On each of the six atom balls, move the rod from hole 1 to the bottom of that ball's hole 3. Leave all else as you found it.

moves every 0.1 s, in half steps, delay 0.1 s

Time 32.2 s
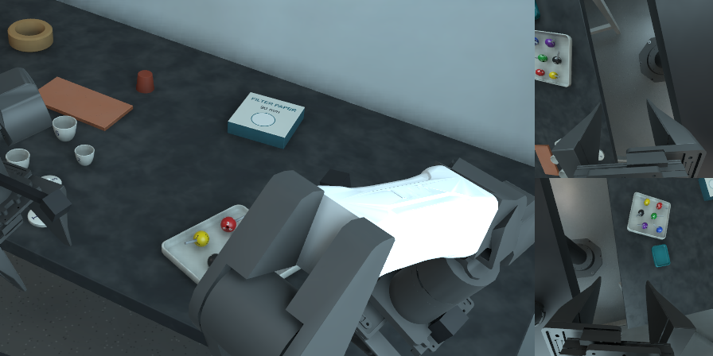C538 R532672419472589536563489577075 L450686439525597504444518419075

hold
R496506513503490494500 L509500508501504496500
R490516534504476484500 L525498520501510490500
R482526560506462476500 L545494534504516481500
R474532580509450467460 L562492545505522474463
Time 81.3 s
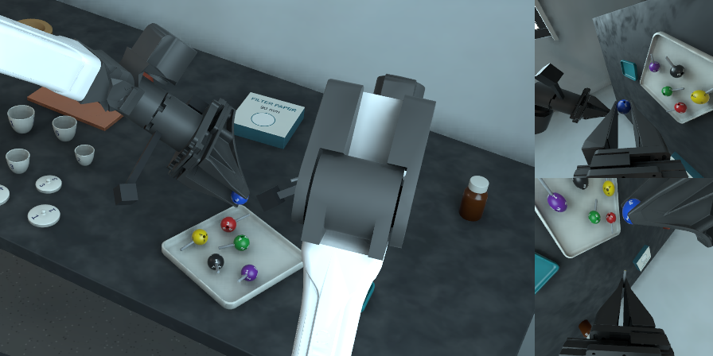C538 R526683487481565573459427554003 L508684473586550487460580544021

R467476532494450456500 L500496508613538491500
R458480530496448458500 L503496508616538494500
R454482523494446459500 L503494508614538495500
R448486514496444461500 L504494507616536499500
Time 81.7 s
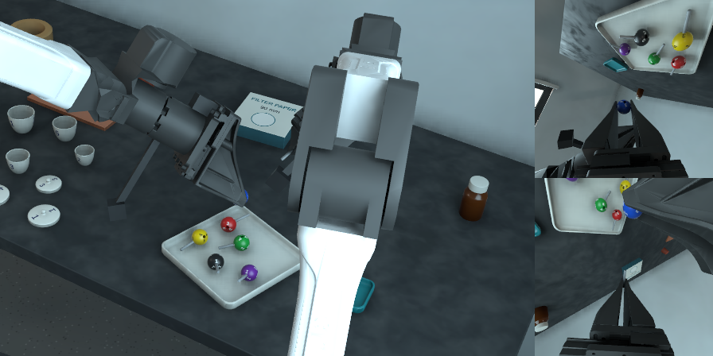C538 R521677494478573565425445537003 L508684474587549501483528594021

R446492504496444461500 L503494506616536502500
R447500495497444462500 L503494506615534506500
R447506486497442462500 L504494504615532509500
R450512478496440463500 L504494504615530512500
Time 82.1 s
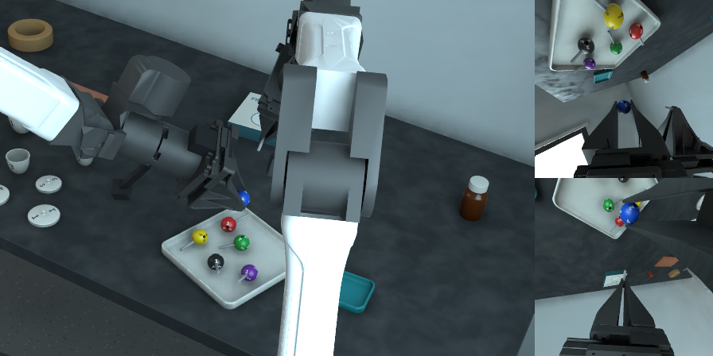C538 R511675495475580555406467506003 L508684475588544515507456590021

R455516472497438465500 L506496503614528516500
R465518464499436466500 L506496503614526519500
R476516458499438469500 L503498503611524522500
R486514459499446475500 L501498501594518520500
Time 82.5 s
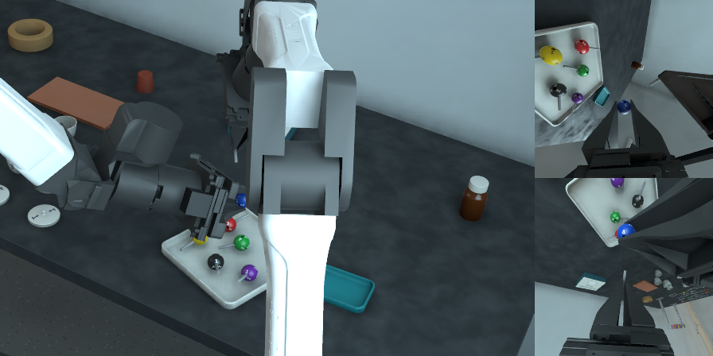C538 R502677491474586544406488468003 L509684476588537529527410534021

R495510468499458480500 L500498500571512518500
R499506480500476489500 L500498500540506510500
L500498500519502504500
hold
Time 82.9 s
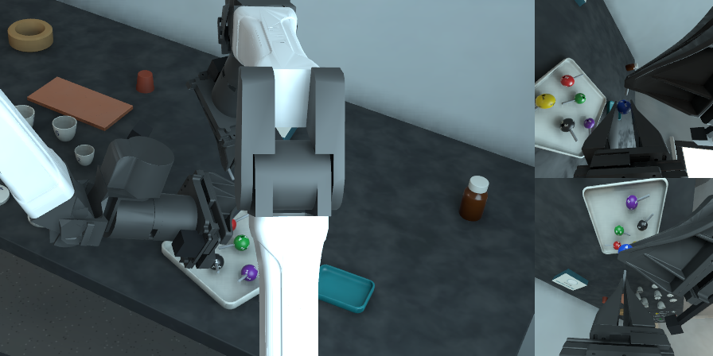C538 R500680485474590536418500443003 L509684476587531537539409486021

L500500500503500500500
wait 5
R504498498
R507500496501500501500
R507502493503500503500
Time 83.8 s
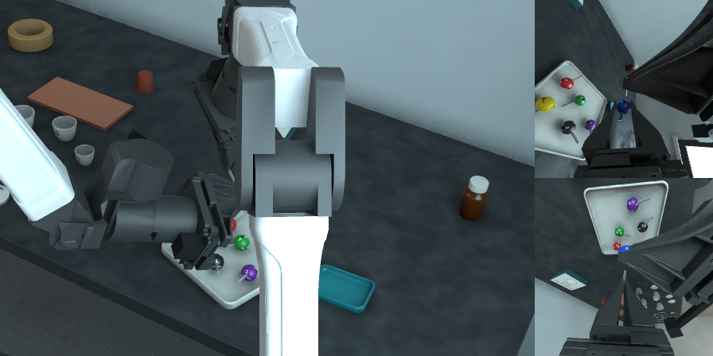C538 R500680484474590536418500443003 L509684476588531537539409484021

R507504493
R505504494
R505504494
R507504493
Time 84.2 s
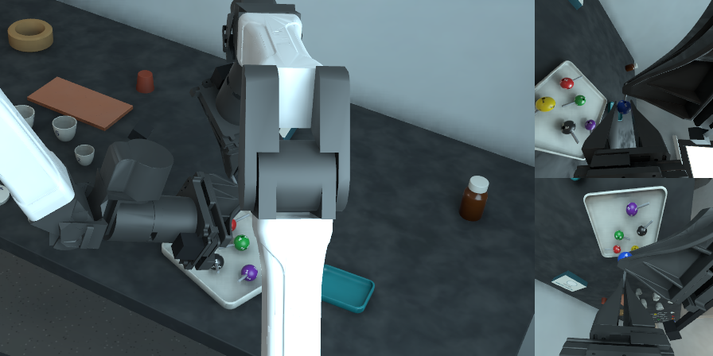C538 R502681483474589537418499443003 L509684476588531537539409484021

R508504488
R508504488
R507506487
R505506489
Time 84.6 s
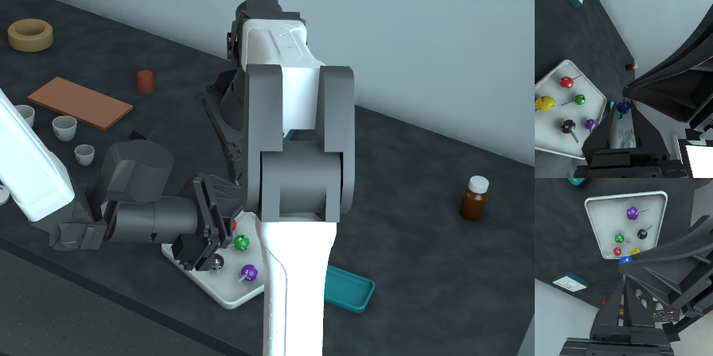C538 R503682481473588538418500443003 L509684476588531537539409484021

hold
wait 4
R504506490494502500500 L499496504501498499500
R505508486492504500500 L499494507501496499500
R512512470486504495500 L495482517505492494500
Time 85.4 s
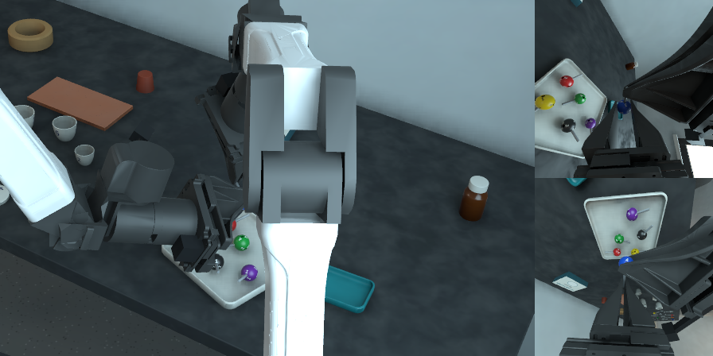C538 R503683481473588538418499443003 L509684476587531537539409484021

R518516454480504492500 L490468531508486491500
R525520438473504488500 L484458540511480488500
R529524423466504487500 L480450550514474485500
R533528410461504486500 L476442555516470483500
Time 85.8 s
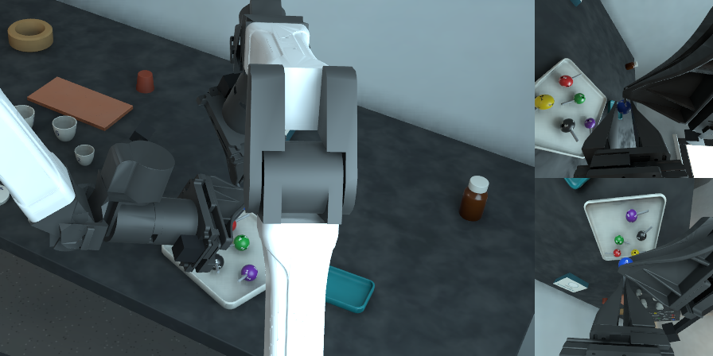C538 R504683480474589537417499444003 L509684476587531538539409484021

R535530398456506483500 L472436562518466481500
R536532391451506482500 L468432563519464480500
R536532386448506482500 L465428566521462478500
R536532386
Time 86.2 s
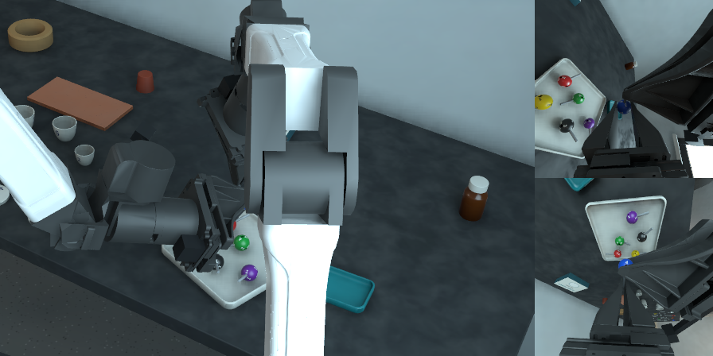C538 R504683479475589537417500444003 L509683477587531539539409484021

L465428566
hold
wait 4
R543534370443506482500 L460418575523458475500
R549536357439506481500 L454412581525452474500
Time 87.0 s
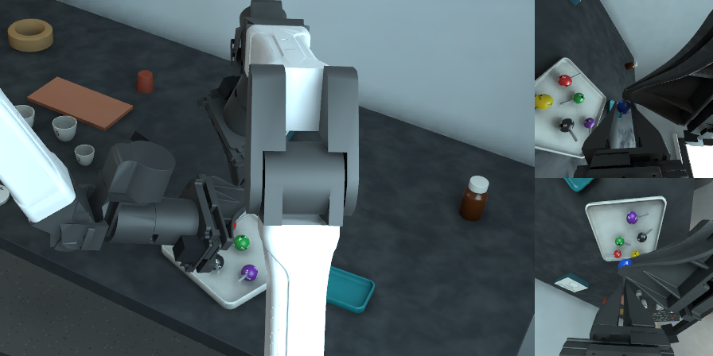C538 R504683479475589537417500444003 L509683477587531539539409484021

R549536354437508479500 L453410582526452472500
hold
hold
hold
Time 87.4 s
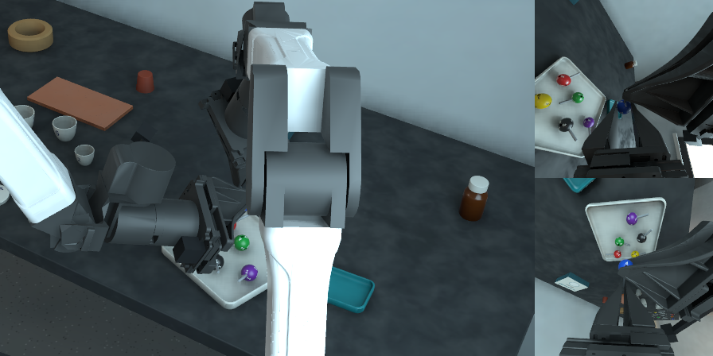C538 R505684478474589538417500444003 L509683477587530539539409483021

hold
hold
R549540346431506477500 L445402591526446469500
R553542333427508475500 L439394597529442467500
R554540331 L438394598
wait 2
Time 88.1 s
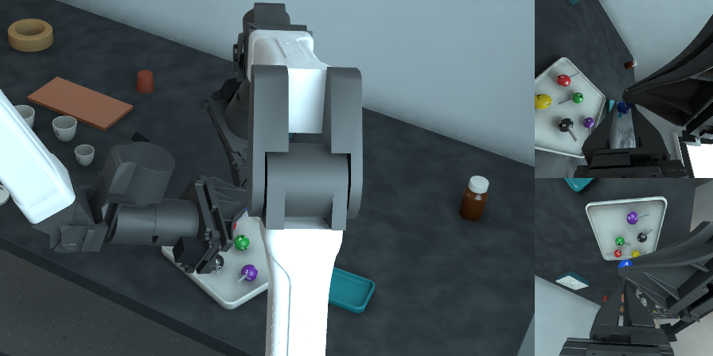C538 R505684477474588539417500444003 L508683477587530539539409483021

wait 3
R557542317420508474500 L434386603529436464500
R560546301417508474500 L428380608531432461500
R562546300414508474500 L427380610531430461500
R560546301
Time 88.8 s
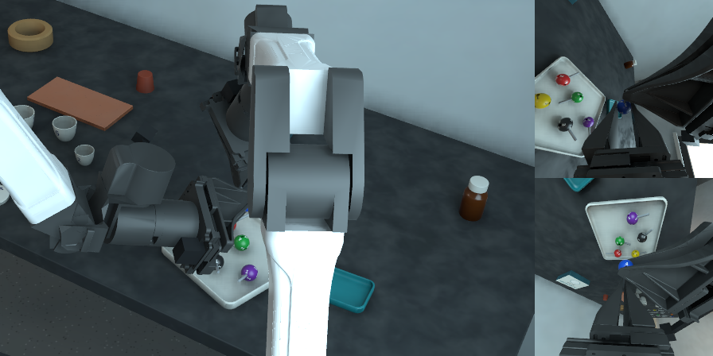C538 R505684477473587541417501444003 L509683477587530539539409483021

hold
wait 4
R564546286407508470500 L419368619531424458500
R566548272403508469500 L412360626534420455500
R565548267 L409362626
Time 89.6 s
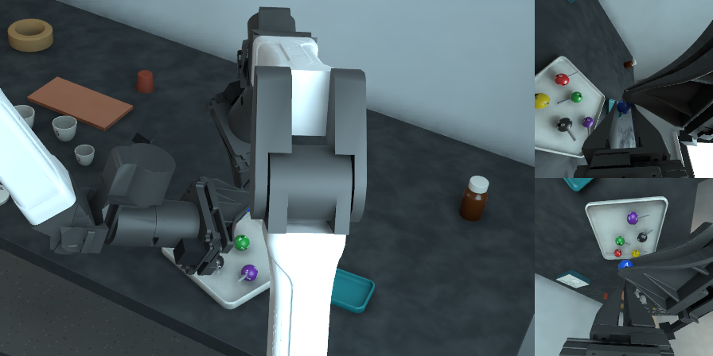C538 R506684476473587542417501444003 L509682477587529539538409483021

hold
R500500500500500500500 L500500500500500500500
hold
hold
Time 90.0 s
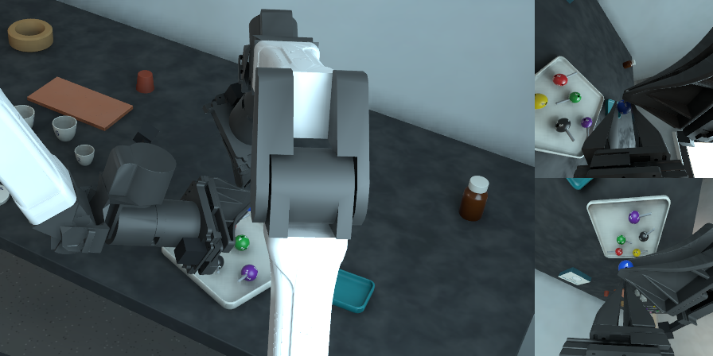C538 R506683477472585545417502444003 L509683476588529538538409482021

hold
hold
R504508484491500497500 L495498509500494500500
R500502494496498499500 L497506503497498500500
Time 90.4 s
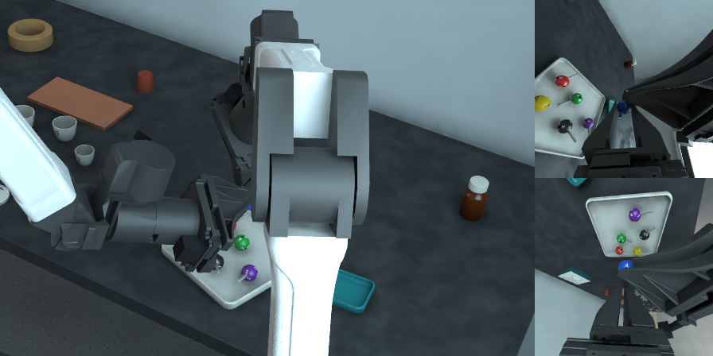C538 R505683479471583547417503444003 L510683475588531536539410482021

R497498503500498500500 L499512499496500502500
R496494507503498500500 L500514494494502503500
R497494509 L498514496
L498516496
hold
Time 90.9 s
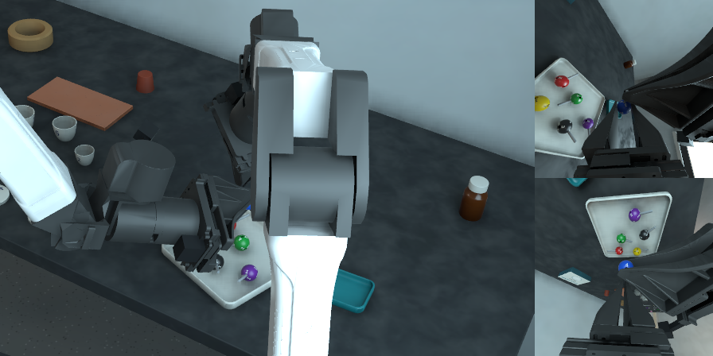C538 R504682479470583547418502443003 L510684475589531535538409482021

R497496509506498500500
L497516497
hold
R500494508
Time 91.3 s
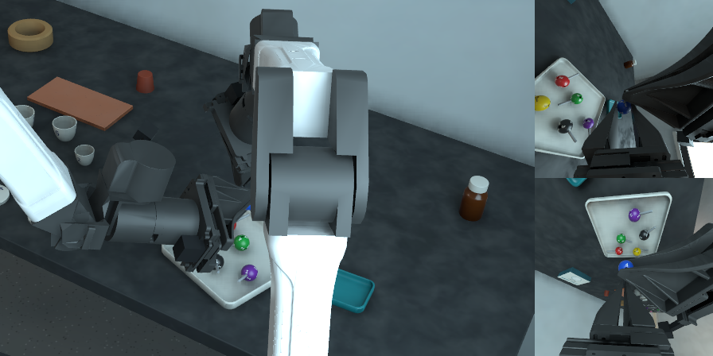C538 R504682479470583547418502443003 L510684475589531535539409482021

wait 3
R508504494490506496500 L492498512500494500500
R516514477476514494500 L488482524506488497500
R523524458470514491500 L484472532510482493500
R526530440467510488500 L479462540512476490500
R532534423461508486500 L473450549514472485500
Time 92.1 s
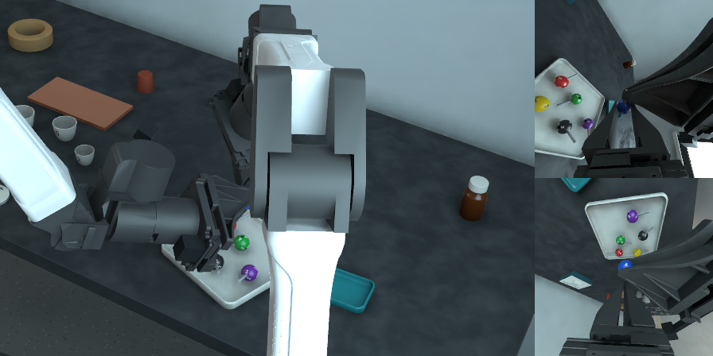C538 R505683479473586543415500447003 L510683475588530536538409482021

R537538408456508483500 L469440556516466483500
R542538394450508480500 L465430563519462480500
R546540381444508478500 L460420569521458478500
R548540373441508478500 L457416575523456475500
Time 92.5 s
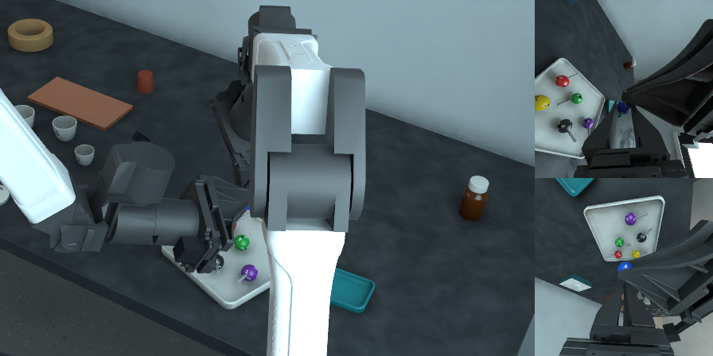C538 R506684478474587541415499448003 L509682476588529538538409482021

R550542365440508476500 L454414578523454475500
R550542365440508476500 L453412579
hold
L454410581523452472500
L454410581
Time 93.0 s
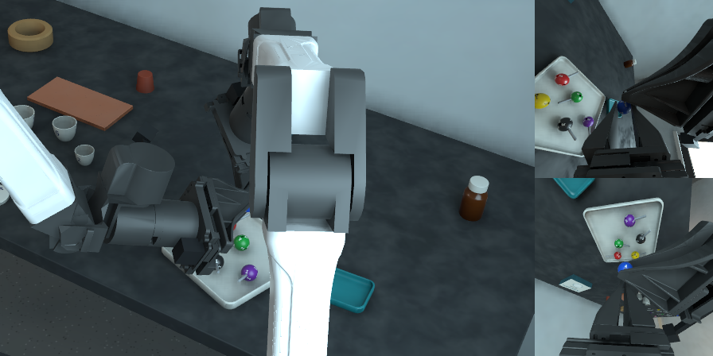C538 R506684477474588541415498448003 L509683476588530538539410482021

hold
R546536375441508478500 L456414576523454475500
R531526411457506484500 L471440555516468483500
R515514451477504492500 L485470530508480491500
R501504484493502496500 L493494510501492496500
R490500510504500501500 L501512496497500503500
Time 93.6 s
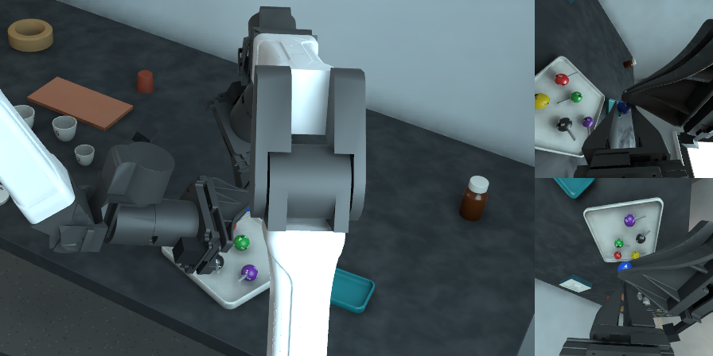C538 R505683478473587541415499448003 L510683475588530537538409482021

R492500512504500501500 L500514494497500503500
R497500509 L500512494497500503500
hold
hold
R510504495497502497500 L495494514503494500516
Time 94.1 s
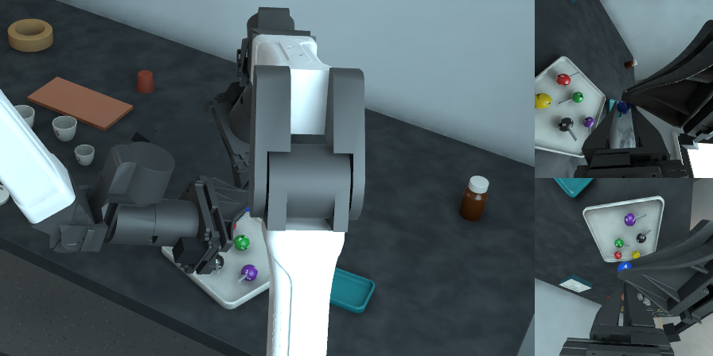C538 R504683479473586542415499447003 L510684474588531535539409483021

R518510484491504495500 L491482522506490497500
R514514483491500492500 L480476503505492494500
R512520484491494486500 L466474484498492490500
R524534484495482470500 L448474468468488481500
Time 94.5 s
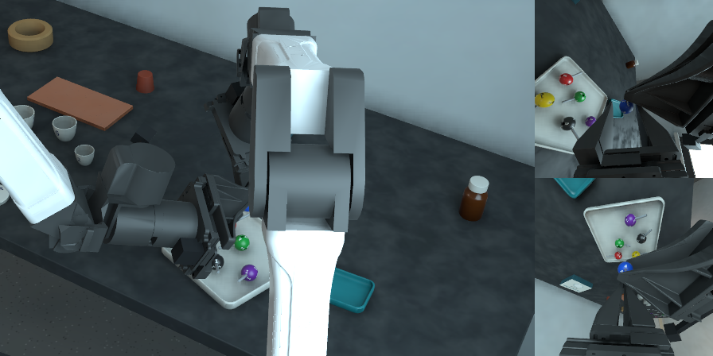C538 R505684478474587542415500448003 L508684474587532537540410483037

R536548485496470455500 L439476459437484471500
R545558487494462445500 L432480458415480464500
R544560494494458445500 L428492457407480468500
R539560496494458448500 L428494454406482472500
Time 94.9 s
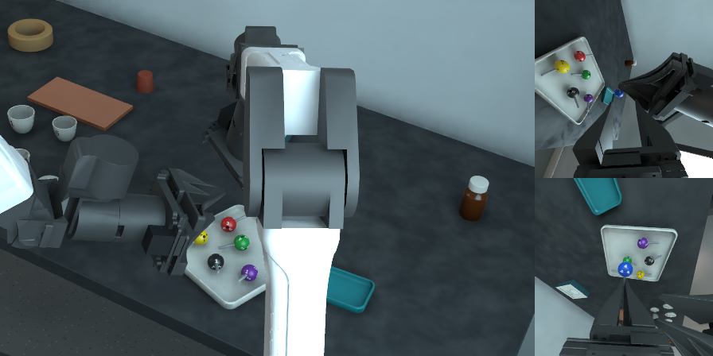C538 R511691476490593536426517435003 L498680467589530534525405518037

R535560495493458449500 L426494453407482473500
R527556495492464456500 L434496457416484479500
R517550497492472468500 L445500465427486484500
R508532500495484482500 L467502480454492490500
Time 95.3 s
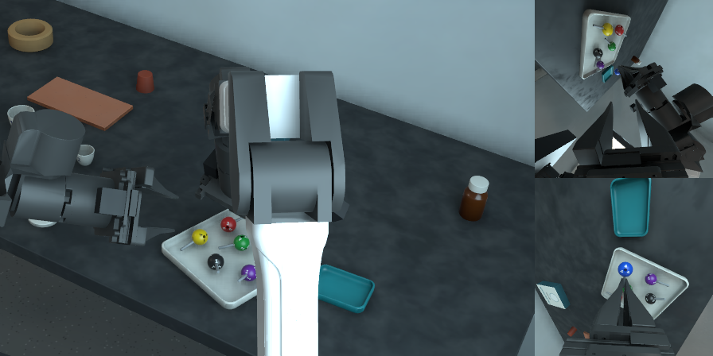C538 R517702475511594532454533418003 L485679459591531526504429570037

R504516501 L484504491
hold
hold
R489514520509500503500
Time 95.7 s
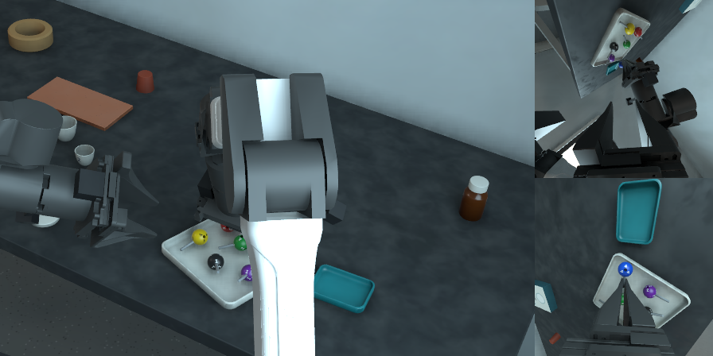C538 R518706475516594531462535414003 L481679457592532524498444583037

R481524537513500507500
R483528533
R489524514
R494516503501500501500
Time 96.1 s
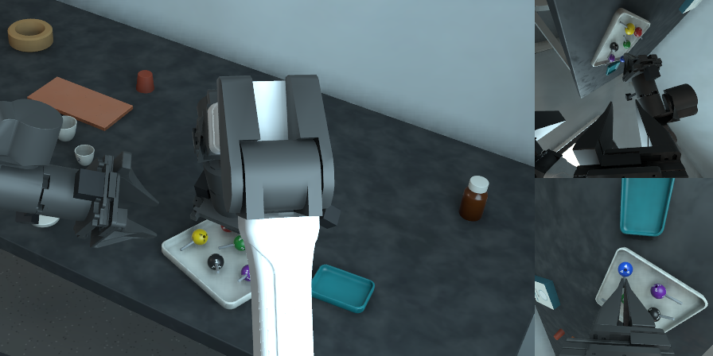C538 R516710479513592536461538416003 L481679457592532524498444583037

R496510502
hold
hold
hold
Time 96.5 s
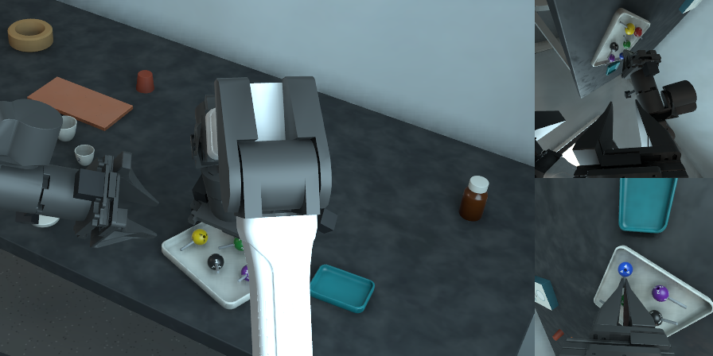C538 R515711480513592537462539416003 L481679457592532524498444583037

R497504500501500501515
hold
hold
R499502501
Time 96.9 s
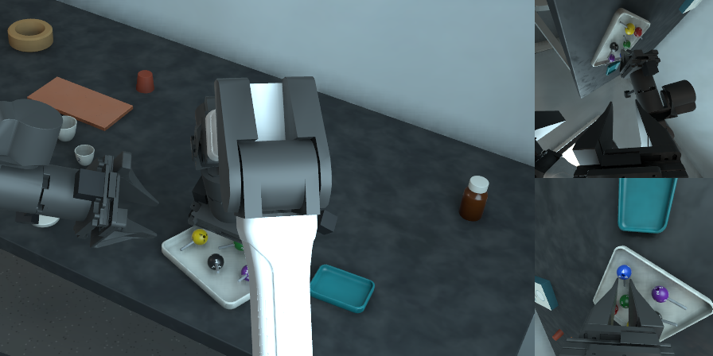C538 R515712480513592537462539416018 L481679457592532524498444583037

hold
hold
hold
hold
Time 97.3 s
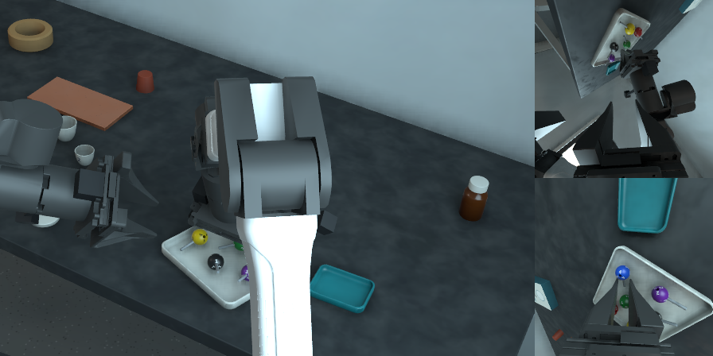C538 R515712480513592537462539416018 L481679457592532524498444583037

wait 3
R494488497500500500500
R490472493
R488460489501502499500
R488456489501506501500 L500502500494500500500
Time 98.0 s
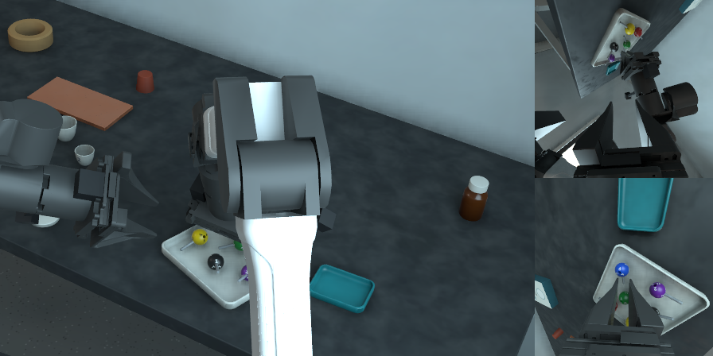C538 R514709479513592537462539416018 L481679457592532524498444583037

R493466493505528513500 L503506517469492495500
R499478501511554527500 L508510535442482489500
R496484510515578539500 L509514552416472484500
R495484517517590546500 L509518561402468482500
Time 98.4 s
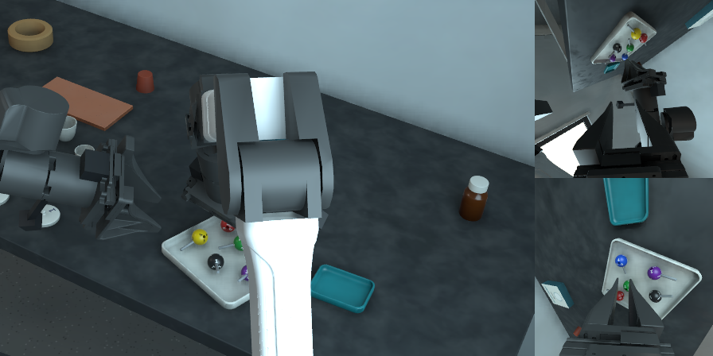C538 R513704478512592538440537429018 L482680461592533523489465593037

R491492524517594549500 L509518563396466479500
R489498526517596549500 L510520565395464478500
R491504524516594550500 L509518563395464478500
R491504524516594553500 L509516563395464478500
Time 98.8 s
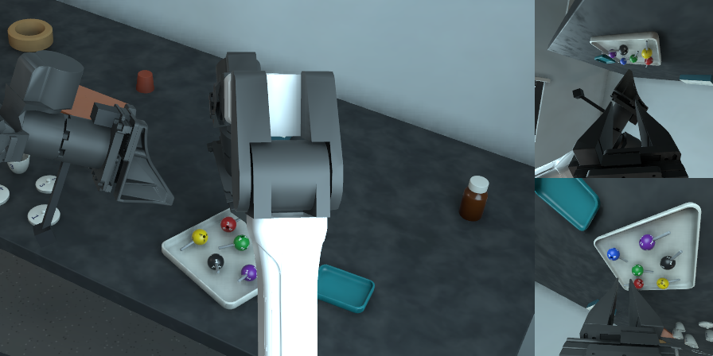C538 R512702483508590543403517483018 L484683473592534521467532589037

R489502526516592553500 L509512563395464478500
R490500529516592553500 L512512563395464478500
R490500529516592556500 L509514563395464478500
R491498527514588555500 L508514562397466478500
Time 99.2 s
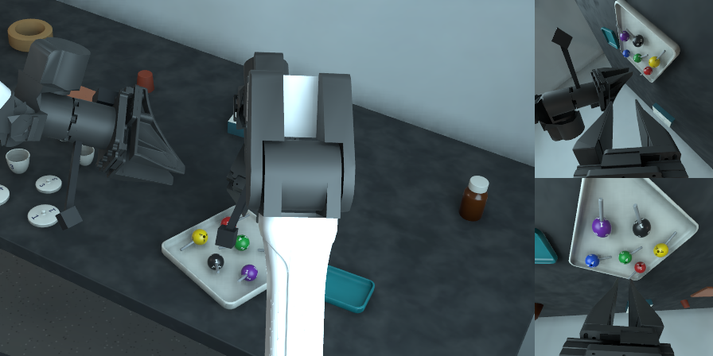C538 R510703487505588548411482542018 L486685486592534520461583539037

R492498523511574549500 L506510552413472481500
R494498519510556536500 L506506541434478485500
R496498513506532522500 L502502524463488490500
L502502510
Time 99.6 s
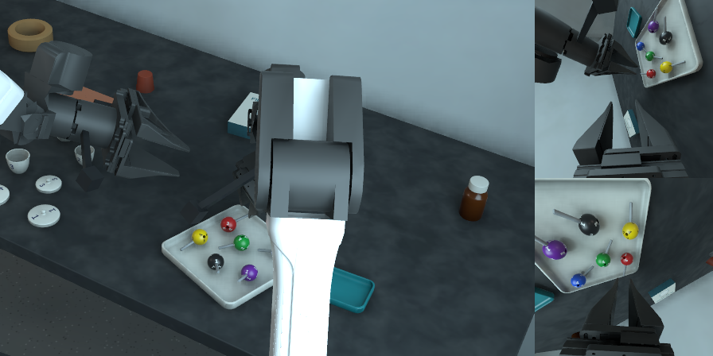C538 R509703491503585552446458572018 L487687495592534519469594485037

hold
L501500501499500499500
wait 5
R495508506
R490520510500502500500
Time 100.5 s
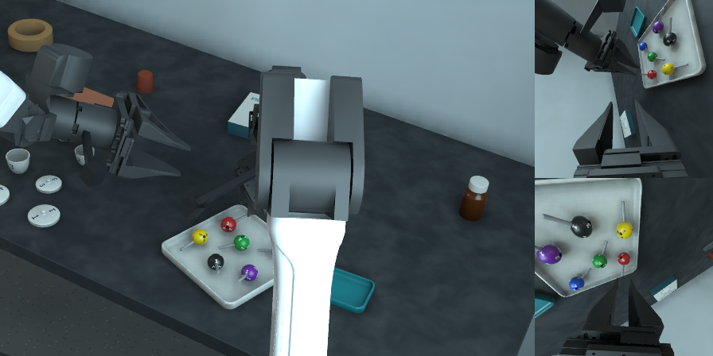C538 R509703491502585552448456574018 L487687495592533519470593481037

R490530513
R490530510
R493522510
R495514509
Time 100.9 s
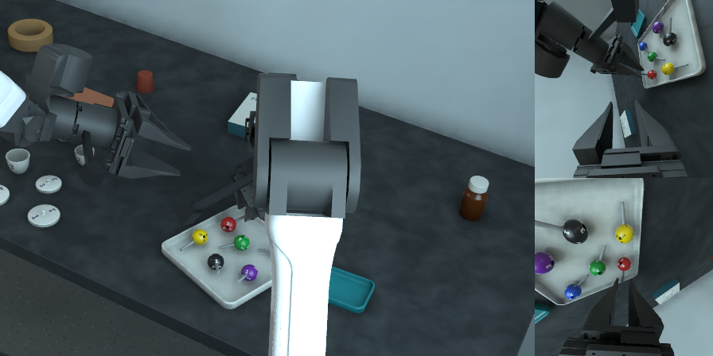C538 R507707493503585552449457574018 L487687495592533519470593481037

R497508506
R499504504
hold
R500500503500500500482
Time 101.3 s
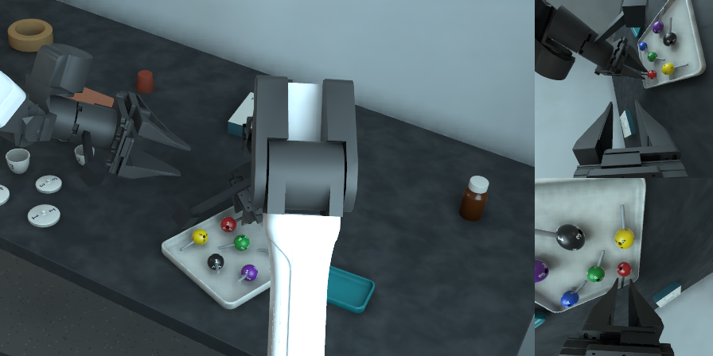C538 R506709493502585552449457574018 L487687495592533519470593481037

hold
hold
hold
hold
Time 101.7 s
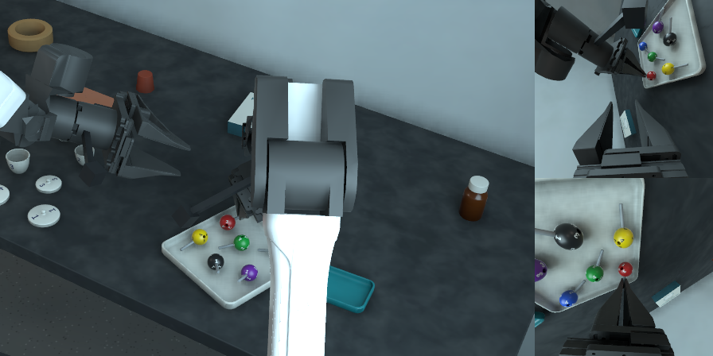C538 R506709494502585552448456574003 L487687495592533519470593481037

hold
R500480500
R500460497499498501500 L503496497
R501448493496486510500 L515492484501506499500
R502450489494470521500 L527490468503512500500
R505444477495458531500 L540492452501518501500
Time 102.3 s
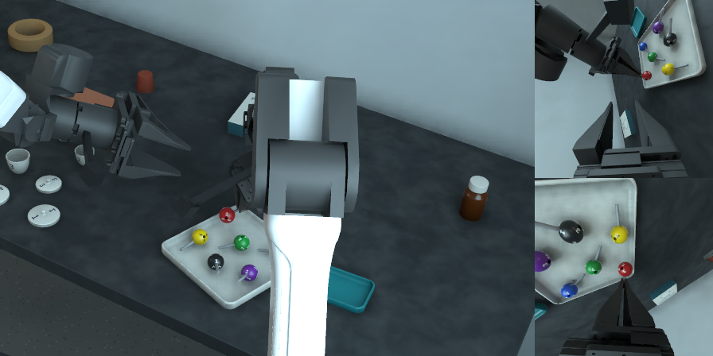C538 R507704493499586551447456573003 L488687494593533518470594482037

R505438466498454537500 L542496446499518501500
R503438456504454542500 L545494443500518500500
R503442453508456544500 L544494445500518500500
R502450460511464538500 L535496451500516500500
